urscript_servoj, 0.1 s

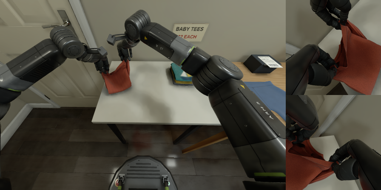R joints 98 1 -71 60 -113 69 -163, 640 104 907, 0 0 -100, 77 64 0, 0, tips 13 54 118, 22 53 125, 4 59 126, -13 50 122, -28 52 109. L joints 90 49 -67 103 65 -79 39, 573 210 882, -5 1 -100, -98 21 5, 0, tips 15 -52 119, 19 -61 126, 4 -55 124, -13 -51 122, -28 -53 109. Torso joints 169. Base. Camera 168 3 1239, 59 1 -81, 1 -100 0
servoj([1.7138, 0.0185, -1.2424, 1.0448, -1.9645, 1.2125, -2.8396]) # right
rq_move(255) # right
set_thumb([0.013, 0.054, 0.118]) # right
set_index([0.022, 0.053, 0.125]) # right
set_middle([0.004, 0.059, 0.126]) # right
set_ring([-0.013, 0.050, 0.122]) # right
set_little([-0.028, 0.052, 0.109]) # right
servoj([1.5633, 0.8632, -1.1674, 1.8063, 1.1292, -1.3849, 0.6831]) # left
rq_move(255) # left
set_thumb([0.015, -0.052, 0.119]) # left
set_index([0.019, -0.061, 0.126]) # left
set_middle([0.004, -0.055, 0.124]) # left
set_ring([-0.013, -0.051, 0.122]) # left
set_little([-0.028, -0.053, 0.109]) # left
set_torso([0.169])
set_base([0.000, 0.000, 0.0000])

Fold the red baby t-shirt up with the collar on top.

servoj([1.7102, -0.0040, -1.2511, 1.0103, -1.9763, 1.1994, -2.8307]) # right
set_thumb([0.019, 0.076, 0.104]) # right
set_index([0.019, 0.033, 0.114]) # right
set_middle([0.005, 0.045, 0.119]) # right
servoj([1.5601, 0.8558, -1.1694, 1.7801, 1.1411, -1.3847, 0.6659]) # left
set_thumb([0.020, -0.075, 0.104]) # left
set_index([0.020, -0.035, 0.115]) # left
set_middle([0.005, -0.046, 0.120]) # left
set_base([0.000, 0.000, 0.0004])
